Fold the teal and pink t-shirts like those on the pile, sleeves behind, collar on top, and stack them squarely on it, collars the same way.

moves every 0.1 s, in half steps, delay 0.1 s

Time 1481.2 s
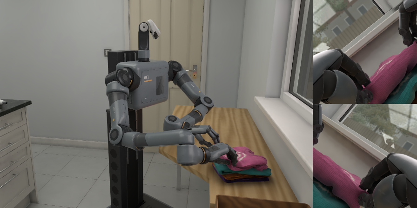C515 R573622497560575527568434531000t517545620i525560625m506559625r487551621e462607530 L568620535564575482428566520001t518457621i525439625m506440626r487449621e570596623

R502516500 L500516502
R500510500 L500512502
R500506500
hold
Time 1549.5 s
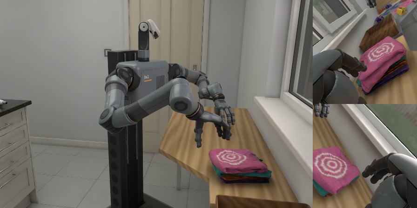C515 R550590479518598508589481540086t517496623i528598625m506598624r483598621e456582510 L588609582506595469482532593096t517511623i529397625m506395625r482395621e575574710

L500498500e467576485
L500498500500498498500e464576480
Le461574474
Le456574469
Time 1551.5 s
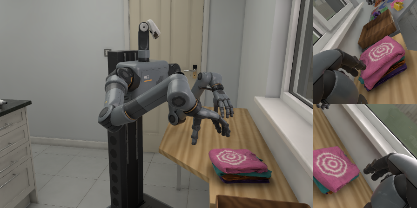C515 R547586477516598507590483540096t517487622i529606623m506607625r482607621e455579509 L585599587504598479481521596096t517513622i529394623m506393625r482393621e533624653

hold
hold
hold
hold
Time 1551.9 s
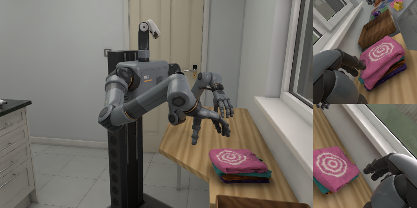C515 R547586477516598507590483540096t517487622i529606623m506607625r482607621e455579509 L585599587505598479481521596096t517513622i529394623m506393625r482393621e533624653

hold
hold
hold
hold
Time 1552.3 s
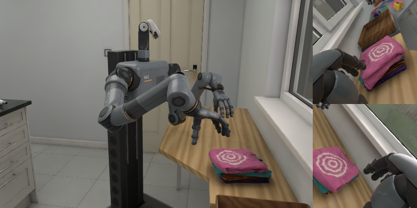C515 R547586477516598507590483540096t517487622i529606623m506607625r482607621e455579509 L585599587505598479481521596096t517513622i529394623m506393625r482393621e533624653

done
